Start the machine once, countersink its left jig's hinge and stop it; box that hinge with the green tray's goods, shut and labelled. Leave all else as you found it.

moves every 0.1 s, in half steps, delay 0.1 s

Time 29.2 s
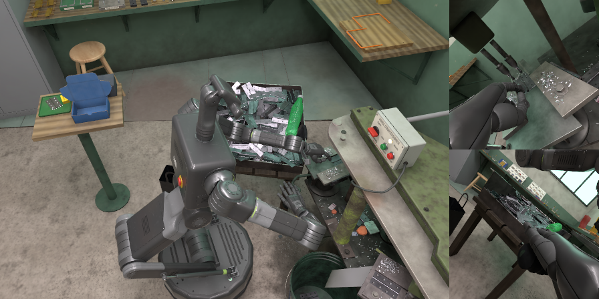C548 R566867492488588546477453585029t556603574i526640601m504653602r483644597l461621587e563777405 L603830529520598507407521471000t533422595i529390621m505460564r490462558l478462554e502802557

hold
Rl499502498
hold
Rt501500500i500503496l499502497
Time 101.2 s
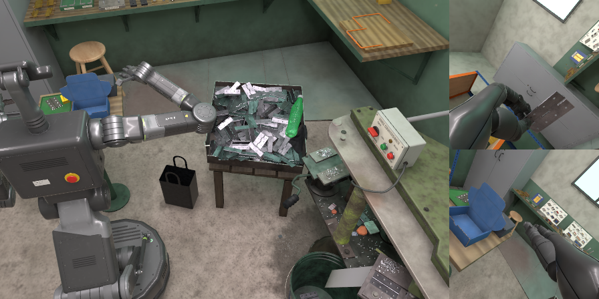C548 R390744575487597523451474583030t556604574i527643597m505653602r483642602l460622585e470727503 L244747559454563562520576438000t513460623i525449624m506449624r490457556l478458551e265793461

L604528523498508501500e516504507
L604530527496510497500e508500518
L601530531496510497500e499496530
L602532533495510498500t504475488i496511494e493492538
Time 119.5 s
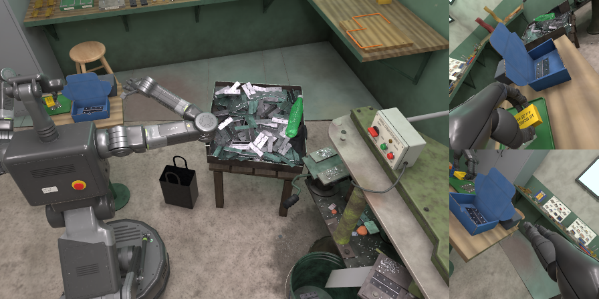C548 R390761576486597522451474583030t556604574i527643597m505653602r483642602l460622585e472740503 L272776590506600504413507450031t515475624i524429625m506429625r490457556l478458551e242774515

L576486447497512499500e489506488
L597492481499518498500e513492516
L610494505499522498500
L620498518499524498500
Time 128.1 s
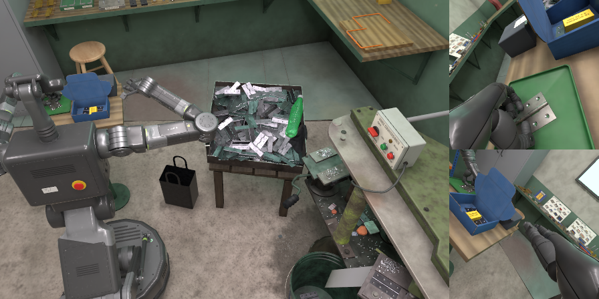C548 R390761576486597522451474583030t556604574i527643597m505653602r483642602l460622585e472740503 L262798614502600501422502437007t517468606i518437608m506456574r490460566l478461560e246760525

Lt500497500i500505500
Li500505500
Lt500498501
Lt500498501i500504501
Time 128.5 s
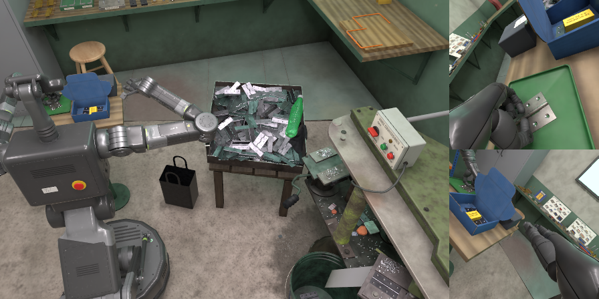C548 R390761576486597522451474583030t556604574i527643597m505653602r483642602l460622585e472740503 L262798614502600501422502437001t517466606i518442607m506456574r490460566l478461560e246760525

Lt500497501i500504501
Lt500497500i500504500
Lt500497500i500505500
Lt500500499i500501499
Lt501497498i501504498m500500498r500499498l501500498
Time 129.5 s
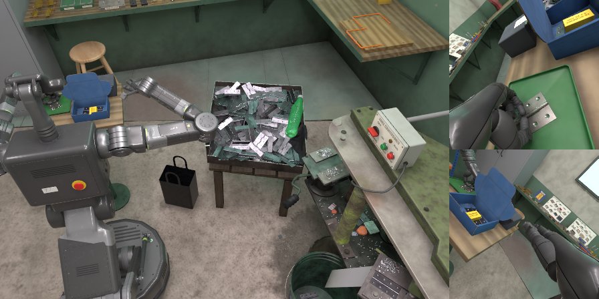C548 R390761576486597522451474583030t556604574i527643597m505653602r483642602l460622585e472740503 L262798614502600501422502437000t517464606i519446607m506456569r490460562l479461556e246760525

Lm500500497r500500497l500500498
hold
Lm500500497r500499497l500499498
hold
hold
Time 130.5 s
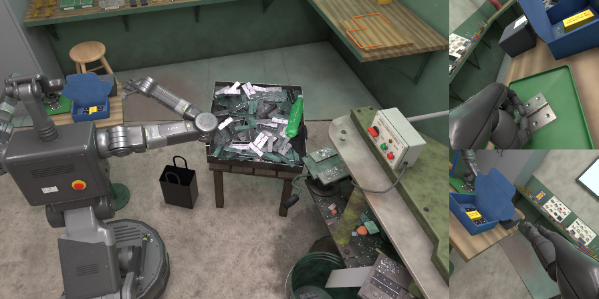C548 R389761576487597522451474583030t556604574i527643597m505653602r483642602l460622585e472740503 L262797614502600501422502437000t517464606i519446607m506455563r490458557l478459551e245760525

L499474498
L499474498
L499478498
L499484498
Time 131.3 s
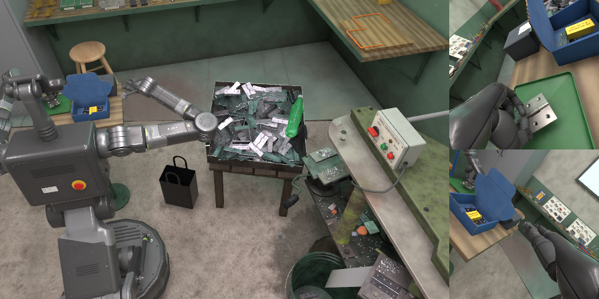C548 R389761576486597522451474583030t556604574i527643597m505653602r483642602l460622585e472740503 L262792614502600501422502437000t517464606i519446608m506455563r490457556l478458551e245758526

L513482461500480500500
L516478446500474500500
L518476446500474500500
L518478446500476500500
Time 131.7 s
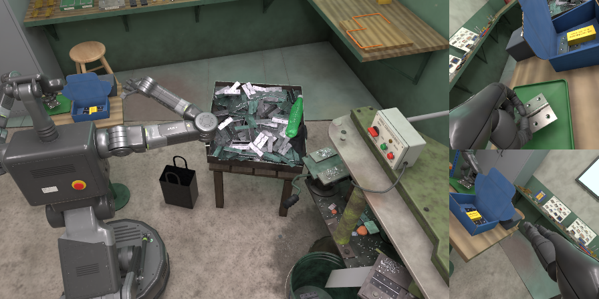C548 R389761576486597522451474583030t556604574i527643597m505653602r483642602l460622585e472740503 L265788606501600501433502426000t517464606i519446608m506455563r490457556l478458551e237766517

L519478448499476498500
L519478448499474498500
L519478448499474498500
L519478448500476500500
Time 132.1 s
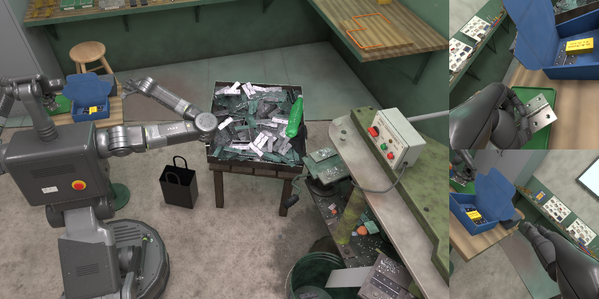C548 R389761576486597522451474583030t556604574i527643597m505653602r483642602l460622585e472740503 L269784596501600502446502416000t517464606i519446608m506455563r490457556l478458551e232770510

L518478449500476500500
L521480454498474501500
L525482459497474499500
L535486472499476498500
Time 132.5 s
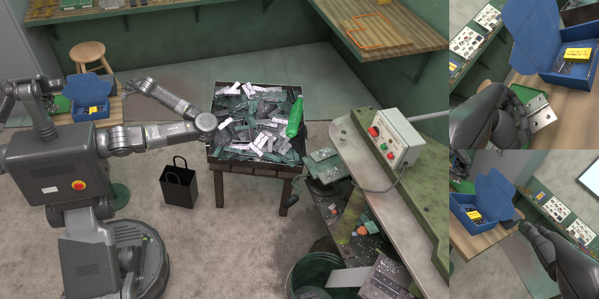C548 R389761576486597522451474583030t556604574i527643597m505653602r483642602l460622585e472740503 L272781587501600502461502408000t517464606i519446608m506455563r490457556l478458551e230772505

L544488480500478500500
L553492493500478500500
L558494502500478500500
L561498507500478500500
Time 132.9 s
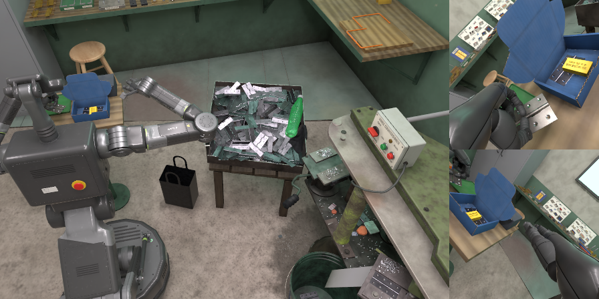C548 R389761576487597522451474583030t556604574i527643597m505653602r483642602l460622585e472740503 L282780585501600502476502403000t517464606i519446608m506455563r490457556l478458551e234774509

L562496509500478500500
L563496506500478500500
L561496507500478500500
L560496506500478500500
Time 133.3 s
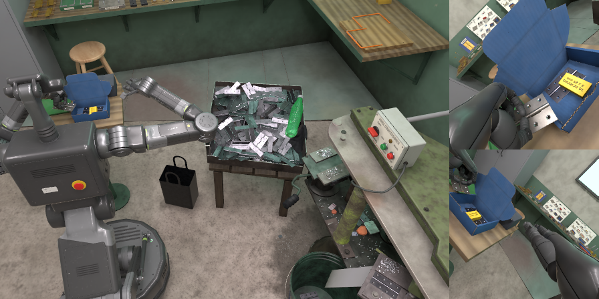C548 R390761576487597522451474583030t556604574i527643597m505653602r483642602l460622585e472740503 L294780587501600502491502400000t517464606i519446608m506455563r490457556l478458551e244774516

L561496507500478500500
L563498506500478500500
L561498507501478502500e553490535
L558498507501478502500e543480533
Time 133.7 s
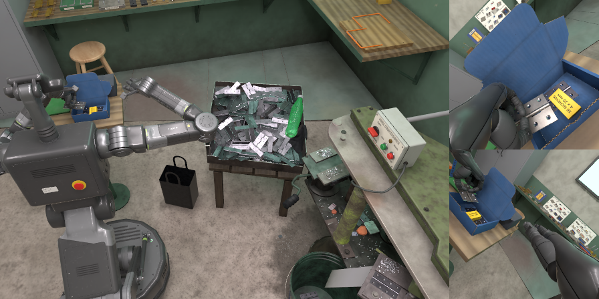C548 R390761576487597522451474583030t556604574i527643597m505653602r483642602l460622585e472740503 L307779589500600501506501400000t517464606i519446608m506455563r490457556l478458551e255774523

L554504507500478500500e535474531
L545514507e522476524
L536524508500494500500e511478517
L530532509e501482511
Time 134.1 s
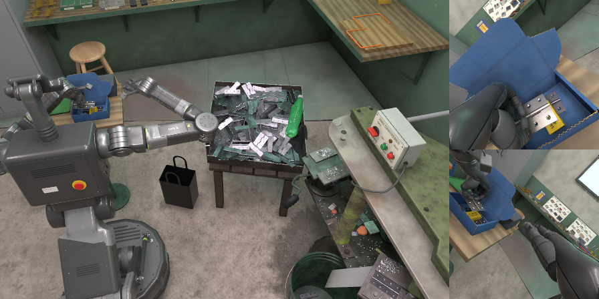C548 R390761576486597522451474583030t556604574i527643597m505653602r483642602l460622585e472741503 L316782590499600501516501401000t517464606i519446608m506455563r490457556l478458551e259769527

L525534509e502486508
L517536506e503498501
L511534503e505508497
L505534502e503514494
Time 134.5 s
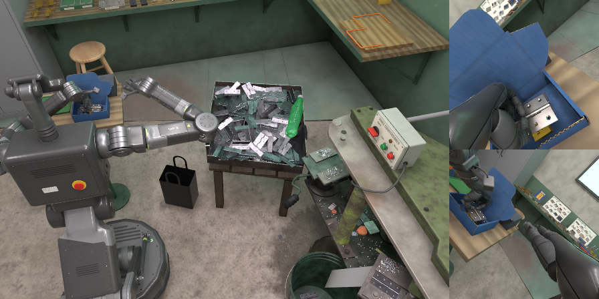C548 R390761576486597522451474583030t556604574i527643597m505653602r483642602l460622585e472740503 L320789592499600501516501401000t517464606i519446608m506455563r490457556l478458551e260768528

L502532499e501516493
L499518498
L498510496
hold
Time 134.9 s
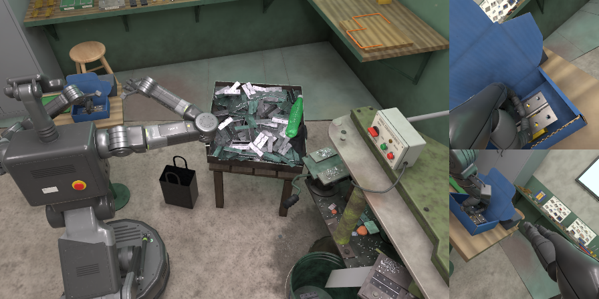C548 R390761576486597522451474583030t556604574i527643597m505653602r483642602l460622585e472740503 L321793592500600502516502401000t518465607i519447606m506455563r490457556l478458551e260770527

hold
L497498499500500500500
hold
Lt501490494i501506498
hold
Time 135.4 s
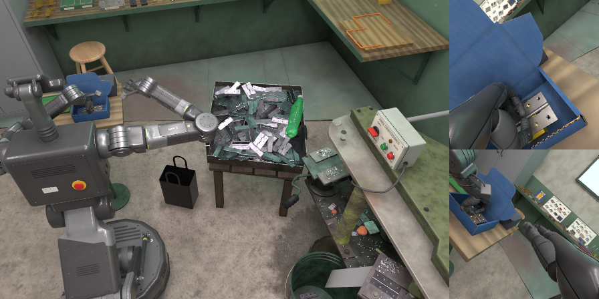C548 R390761576486597522451474583030t556604574i527643597m505653602r483642602l460622585e472741503 L321793592500600502516502401000t518465607i519448606m506455563r490457556l478458551e260770527

L499500498
L499498498
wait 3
Lt501492495i501504498
L498504496t500497498i500502499
L498508496t500501500i500499500
L498508496497498499500
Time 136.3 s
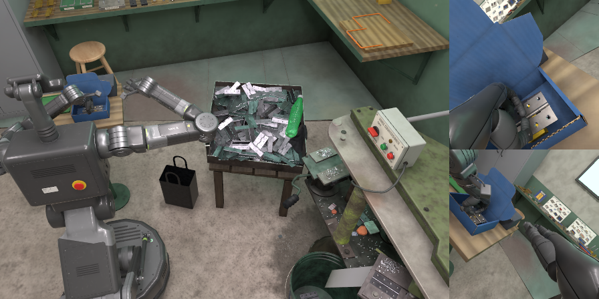C548 R390761576486597522451474583030t556604574i527643597m505653602r483642602l460622585e472740503 L321793592500600503516503401000t518465607i519448606m506455563r490457556l478458551e260770527

L498508496t500502500i500498500
Lt500503501i499497501
Lt500506500i499492501m500500501r500501501l500500501
Lt500506501i498490503m500501505r500503503l501502503
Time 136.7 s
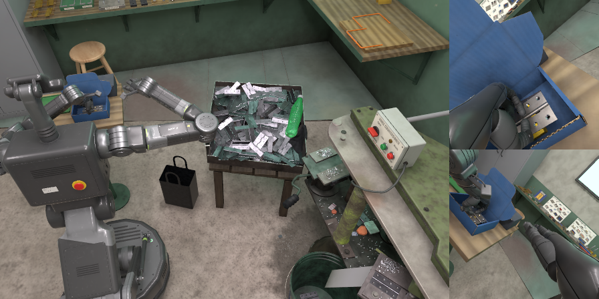C548 R390761576486597522451474583030t556604574i527643597m505653602r483642602l460622585e472741503 L321793592500600502517502401003t518468606i519446605m506455563r490457556l478458551e260770527

Lt500504500i498489503m500501504r500502506l501503504
Lt500502500i498490504m500501507r500501506l500501504
Lt500501500i498490504r500500503l500500503
Li498491505m500499504r500500502l500500503
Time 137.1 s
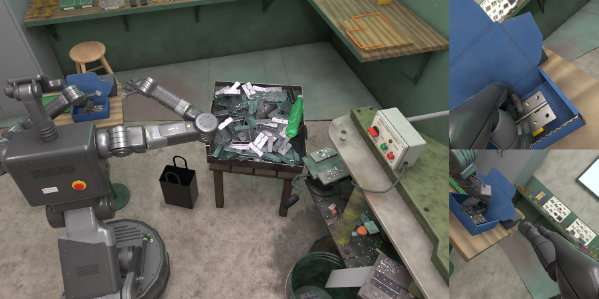C548 R390761576486597522451474583030t556604574i527643597m505653602r483642602l460622585e472741503 L321793592500600502517502401008t518471606i518439605m506457571r490460563l478460556e260770527

L497506499498500501500t500500501i498491505m500500502r500500502
Li498492505m500500502r500500502
L495504498i498492505m500500502r500500502l501500501
L489484497t500500499i498493505
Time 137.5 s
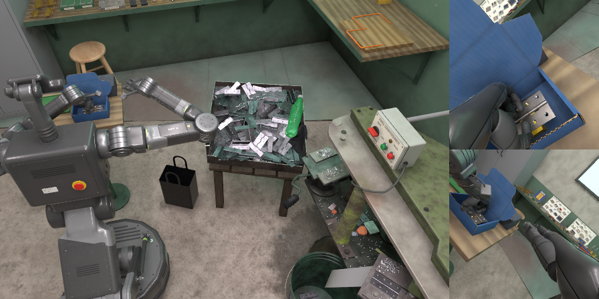C548 R390761575486597522451474583030t556604574i527643597m505653602r483642602l460622585e472741503 L321792592500600502516502401009t518471607i518436607m507457573r490460565l478460558e260770527

L483458494r500500501l501500501
L479436491i499497503e478454514
L479426487t500498500i501505498e472444515
L466440475500506500500i501507496e457458501
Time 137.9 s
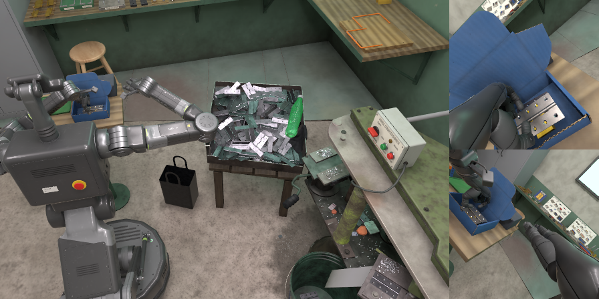C548 R390761576486597522451474583030t556604574i527643597m505653602r483642602l460622585e472741503 L318783591500600502517502401011t518470606i517432611m506456574r490460566l479461559e256763529

L453460460500512500500i501506497e446486482
L439476451500514500500e434498468
L440478449500516500500
L440476449500516500500
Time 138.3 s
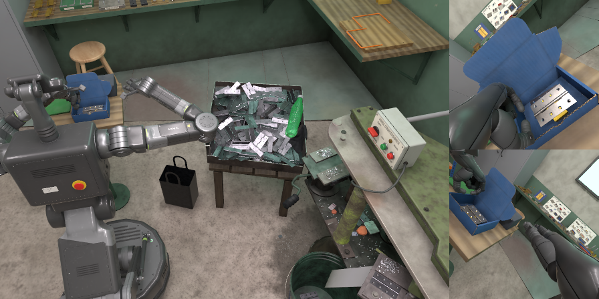C548 R389761576486597522451474583030t556604574i527643597m505653602r483642602l460622585e472741503 L307777583500600502508502400007t518469606i518437608m507456574r490460566l479461559e245761524

L443478451500516500500
L461486467
L480492484497504499500
hold
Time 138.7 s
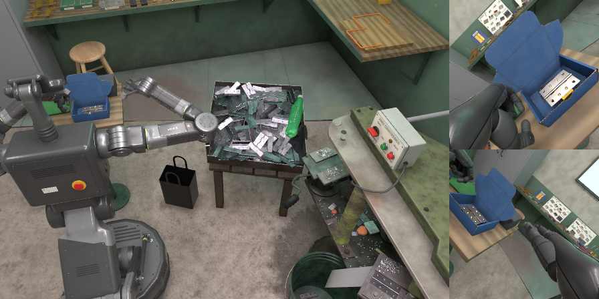C548 R389761576486597522451474583030t556604574i527643597m505653602r483642602l460622585e472740503 L300774576500600502501502400007t518469606i518437608m507456574r490460566l479461559e236761519

hold
hold
R498492496 L499494498
R498478496502500499500e499488498 L499480498503500501500e513498495
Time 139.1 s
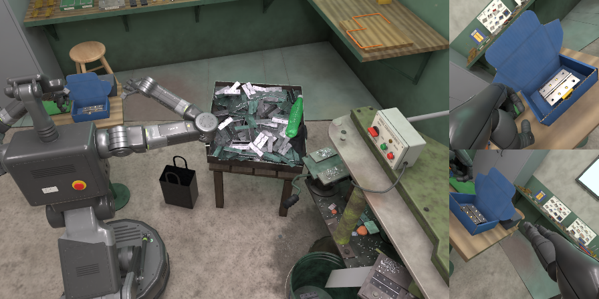C548 R390761576487597522451474583030t556604574i527643597m505653602r483642602l460622585e472740503 L300773576500600501501501400007t518469606i518437608m507456574r490460566l479461559e236761519

R498460496e498478496 L498460496e522490490
R500444496503500501500e496472500 L500444496e527478487
R500440496e491476505 L500440496e527472492
R499444498e492476507 L499444498e526472493
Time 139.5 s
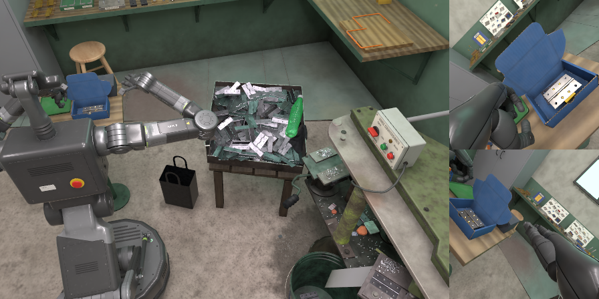C548 R390752575486596523451473583030t556604574i527643597m505653602r483642602l460622585e471736503 L300764576500600503501503400007t518469606i518437608m507456574r490460566l479461559e241757517

R498454501e493474504 L497456499e522474490
R497462499e494472501 L497466499e520478487
R497472499499500498500e496470497 L497474499e521482484
R497486499e496480497 L497486499499500498500e520498487
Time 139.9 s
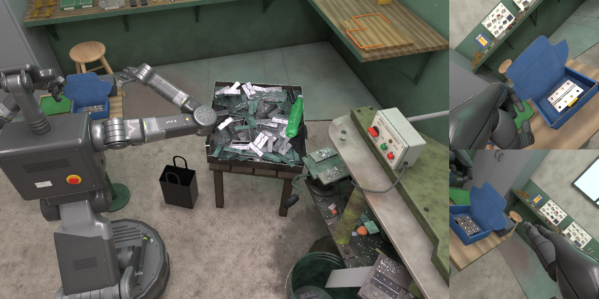C548 R390744576486596523451473583030t556604574i527643597m505653602r483642602l460622585e470731503 L300756576500600502501502400007t518469606i518437608m507456574r490460566l479461559e245753515

L497498499
R497502499
hold
L499496498
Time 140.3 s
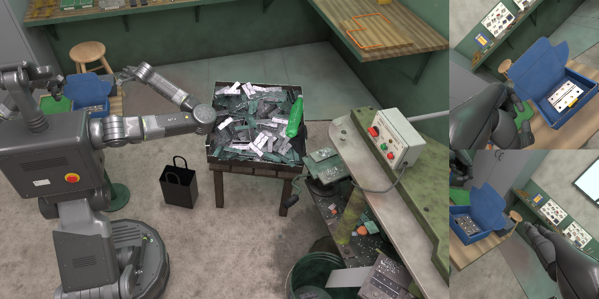C548 R390744576487597523451474583030t556604574i527643597m505653602r483642602l460622585e470730503 L300757577501600502501502400007t518469606i518437608m507456574r490460566l479461559e246754514

hold
Lt500501501i500498503m500500502
Lt500508510i499489512m499499513
Lt501525518i500474517m498488534
Lt500533515i505464511m499459546
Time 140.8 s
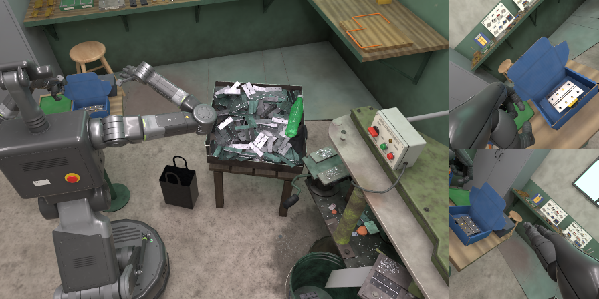C548 R390744576487596523451474583030t556604574i527643597m505653602r483642602l460622585e470730503 L300757576501600502501502400025t518479618i517423622m505455592r490460566l479461559e246753514

Lt498531505i506475503m501448534
Lt497519499i505489499m502454513
Lt498510498i503494498m501474501
Li501496499
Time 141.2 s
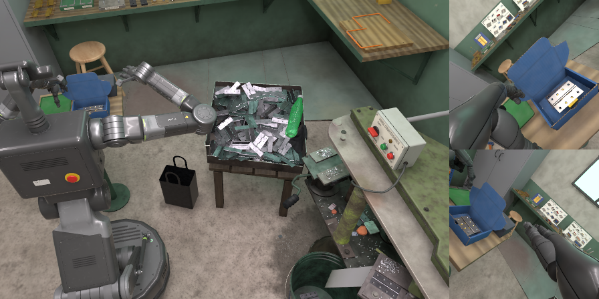C548 R390744576487596523451474583030t556604574i527643597m505653602r483642602l460622585e470730503 L300757576501600502501502400096t515511623i523397625m506398625r490460566l479461559e246753514

Lm500496500
hold
Rt506496502i500497503m500499501
Rt521476515i499488513m500491509r500489508l501497503
Rt519447533i498477520m501479516r502443518l504475517
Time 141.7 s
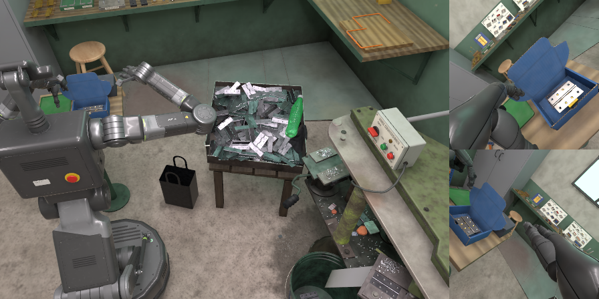C548 R390744576487596523451474583031t560601576i527641599m505652603r483641602l460622585e470730503 L300757576501600502501502400096t515512623i523394624m506394625r490460566l479461559e246753514

Rt491421545i497469522m502464520r506406492l513434511
Rt446412535m502465514r507420458l517424478
Rt444438515i499486506r505462453l511449460
Rt466466500m500490501l508486466
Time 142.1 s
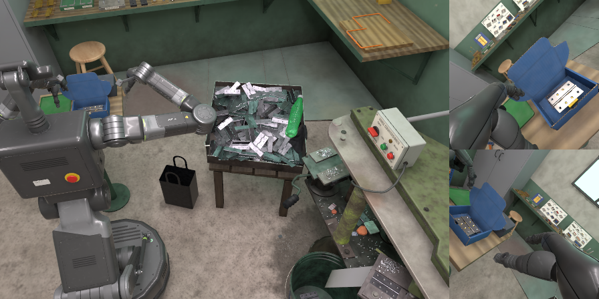C548 R390744576487596523451474583086t541509626i524608623m507612625r490542585l473543583e470730503 L300757576501600502501502400096t515512623i523394624m506394625r490460566l479461559e246753514

Rt489486497l503500487
Rt493495499r500500494l501500495
Rl501500498
R496498500498500501500t497506501i501501499m500498500 L496498497t500494501i500505501m500502500
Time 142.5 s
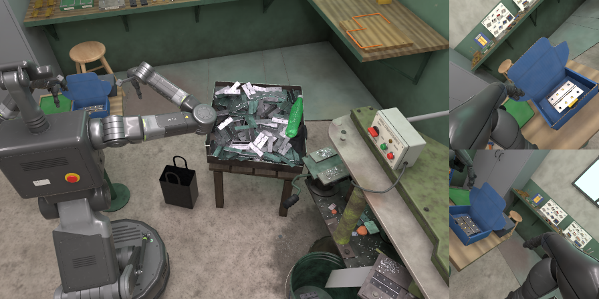C548 R390744576487596523451474583096t517488623i523601626m506606625r490540568l478539560e470730503 L300757576501600502501502400096t515512623i523394624m506394625r490460566l479461559e246753514

R479504523491506512500t499511501i501496499m500492500 L465504494t500487502i500511501m500507500
R454514553480512527500t500515501i500492499m500487500 L424512491t500483501i500515501m500512500
R433520573472514536500t500513500i500492499m500487500 L407512506500498491500t499486500i500512500m500512500
R427522579470514537500t500512500i500491500m500488500 L418506525502494478500t500489500i500512500m500512500
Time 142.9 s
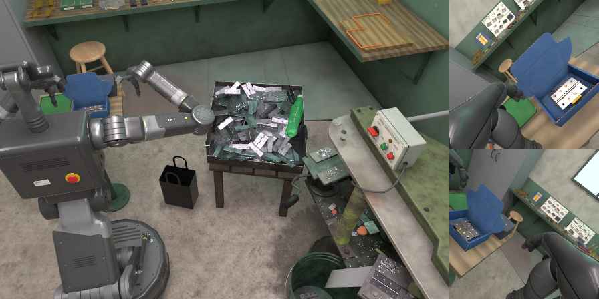C548 R384746582477596515458476587078t515502624i524593625m506596625r490540566l478539559e461741514 L291758576501600502501502400076t515497624i523408625m506404625r490460566l479461559e239755507

R430522580470516537500t500513500i500488500m500488500 L443500541506488460500t500490500i500512500m500512500
R432524579471518539500t500512500i500488500m500488500 L462496546509484445500t500490500i500512500m500512500
R432524576471518539500t500505500i500489500m500488500 L473492554508482436500t500494500i500505500m500512500
R432524576471518539500t500502500i500495500m500495500 L479490562509480433500t500497500i500504500m500505500
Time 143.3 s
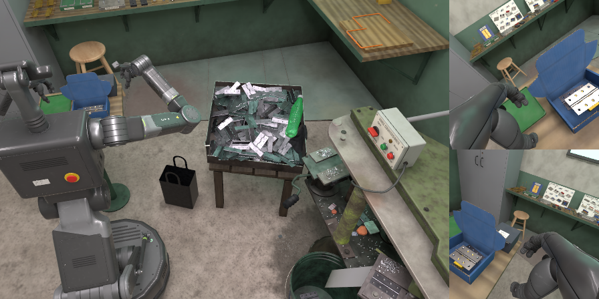C548 R370751597453588500472485595048t515517624i524580625m506580625r490540566l478539559e446751526 L282758584529596506509503400048t515484624i523423625m506419625r490460566l479461559e237759502

R432526579471518539500t500502500i500496500m500496500 L482492567509480433500t500497500m500505500
R434526575473516538500t500501500m500499500 L484492566508480436500t500499500i500501500m500501500
R454518553480512527500t501510498i500494499m500494499r500500498l501501499 L487494546507486455500t500494499i500504499m500504499r500500499l500500499
R479506523t500501500i500499500m500499500r500501500l501500500 Lt500501500i500501500m500501500r500500501l500501500
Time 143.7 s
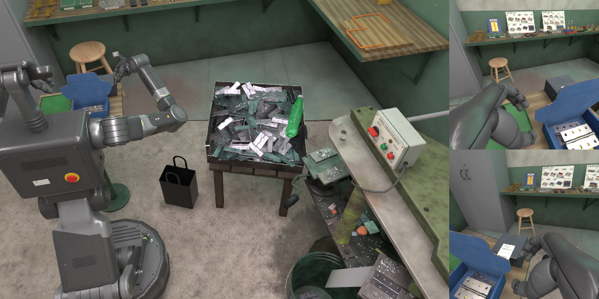C548 R356755612432573489484499599041t515518624i524574625m506575625r490540566l478539559e431756534 L280756598565575515523500403041t515481624i523426625m506425625r490460566l479461559e242764502

R499498503499504503500i500501500 L500496500503498496500t500495500i500503500m500503500r500500499
Rr500500501l500500501 Lt500501500i500498500m500500501r500500501l500500501
L501498497t500501500
R500498500 L500500500500500500500m500499500
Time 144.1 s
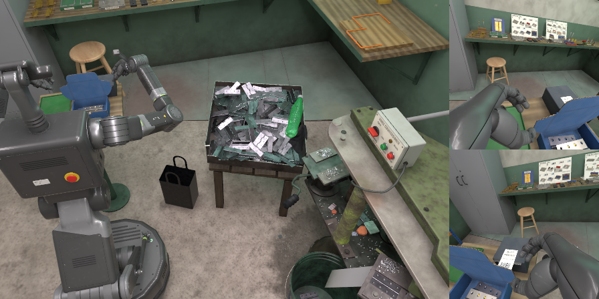C548 R354756613430571490486500599039t515520624i524574625m506574625r490540566l479539560e431756534 L280755599568571517524500403037t515479624i523427625m506427625r490460566l479461560e243765501

hold
hold
R499496498
hold
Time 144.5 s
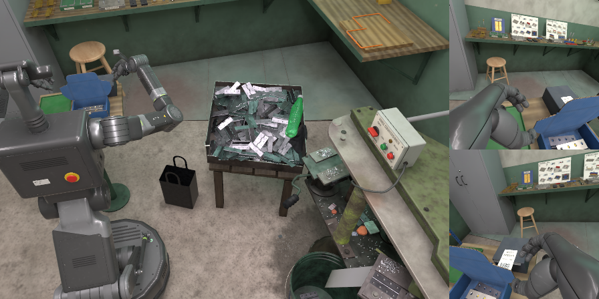C548 R354756614430571490486500599040t515519624i524574625m506574625r490540566l479539560e431756534 L280756599568571517524500403040t515480624i523426625m506426625r490460567l479461560e243765501

hold
hold
R486512496t500504500i500496500m500496500 L514512501t500496500i500503500m500504500
R474526494t500509498m500496499r500500499l500500499 L528524505i500504500
R463536491t500502500i500499500m500499500l500500499 L538536507
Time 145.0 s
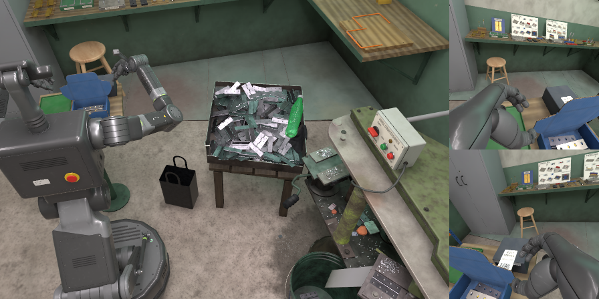C548 R353757614430571490486500599035t515521624i524572625m506571625r490540566l479539560e429757534 L281757599568571517524500403036t515478624i523427625m506428625r490460567l479461560e244766501

R464534492t500505500i500498500m500498500 L538534507t500496499i500501500m500502499r500500499l500500499
R463534491t501514497i499492498m500493498r500500498l500500498 L540536506t500499500i500501500m501500500
R466532492t500502500i500498500m500499500r500500501l500500501 L535532506t500497500m500502500
R478522494t500494501i500502501m500502501r500500501 L523522505t501492499i500504500m500505499r500500497l500500498
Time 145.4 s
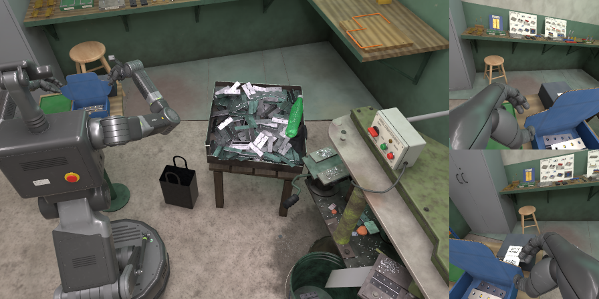C548 R346764613430571490486500599019t516533623i523566624m506566624r490540565l478539558e425761533 L289764601568571517524500403030t515475624i523430625m507430625r490460566l479461559e249769501

Rt499491502 L510508501t500501500i500500501m500499500r500500501l500500501
Lr500500501
Lt499505501i500499500m500497501
hold
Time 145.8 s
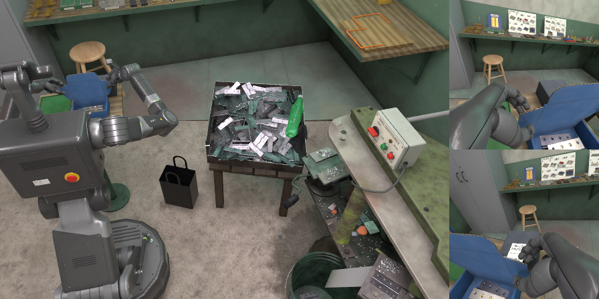C548 R344766612430571490486500599030t515524625i523570626m506570625r490540566l478539560e425762533 L291766602568571517524500403029t515475624i523430626m506430625r490460566l478461560e249770501

hold
hold
R500496496
hold
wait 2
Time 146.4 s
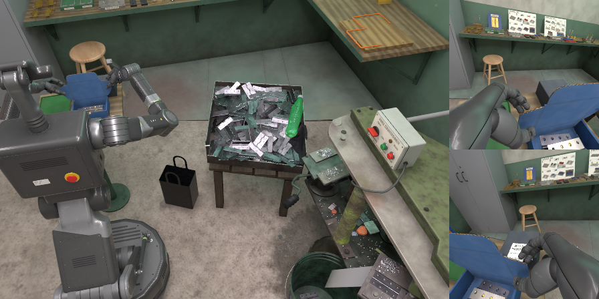C548 R344766612430571490486500599031t515524625i523570626m506570625r490540566l478539560e425762533 L291766602568571517524500403031t515476624i523431625m506430625r490460566l478461560e249770501

Rt500504500i500496500m500497500 L501498497500498500500t500496500i500503500m500503500
R501498497500502500500t500506500i500494500m500495500 Lt500494500i500505500m500505500
R501498497501504502500t500506500i500494500m500495500 L501498497500496500500i500505500m500505500
Rt500505500i500493500m500495500 L500498496t500495500i500505500m500505500
R501498497500504500500t500505500i500494500m500495500 L500498496500496500500t500496500i500505500m500505500
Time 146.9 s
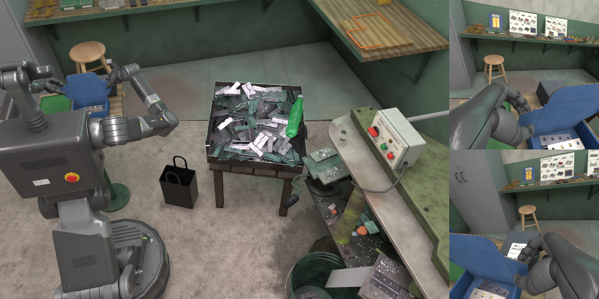C548 R344766612429570491487500599019t515530625i523563626m506565625r490540566l478539560e425762532 L291766602568571518526500403020t515471624i523436625m506435625r490460566l478461560e250770501

R500498496500506500500t500505500i500493500m500495500 L500498496500494500500t500496500i500505500m500505500
R500498491499516498500t500505500i500493500m500495500 L503498494500484500500t500496500i500505500m500506500
R499498487500528500500t500505500i500493499m500495500 L505498488500472500500t500496500i500505500m500506500
R500496484500536500500t500505500i500494499m500495500 L506498485500464500500t500495500i500505500m500506500
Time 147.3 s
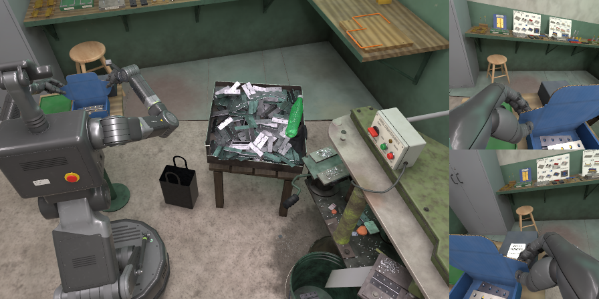C548 R344766611429571496495501600006t515536625i524555626m506558625r490540566l478539560e426764531 L291767601566571523533500406008t515465624i523442626m506442626r490460566l478461560e251772499

R499498482500540500500t500505500m500495500 L506498485502460499500t500495500i500506500m500506500
R498496483500542500500t500502500i500499500m500497500 L507498484500458500500t500495500i500505500
R495498482500542500500t501506498i499498499m500498498r500500499l501500499 L510498485500456500500t500498499i500501499m500503498
R493498483500544500500t501510496i499495498m499495497r500500497l501500497 L513498486500456500500t501493497i499502498m499505496r500500499l501500498
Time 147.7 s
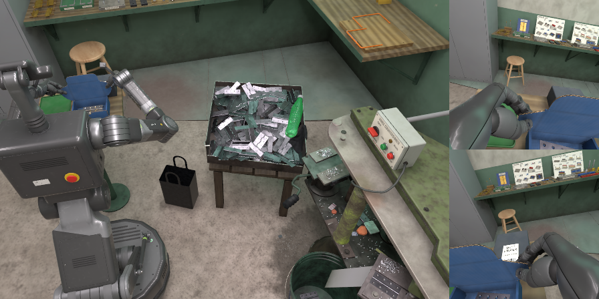C548 R344766609431570515522500598000t515539625i524552626m507555626r490540566l478539560e422769528 L291766599558571540557500418000t515462625i524448626m507446627r490460566l478461560e257777497

R492498482502544499500t502513495i498494498m499493496e460524494 L513498486500456500500t502489496i499504498m499507496r500500497e534512504
R490498482500540500500r500500497l501500497 L514498488500460500500t502488496i499504498m499508496l501500497e516500509
R490498482500536500500t503512496i498493498m500491496r500500497 L514498488500464500500r500500497e506492515
R489498483500534500500i499493497r500500497l500500498 L515498490500466500500i499504498m499509496r500500497l501500497e506490519
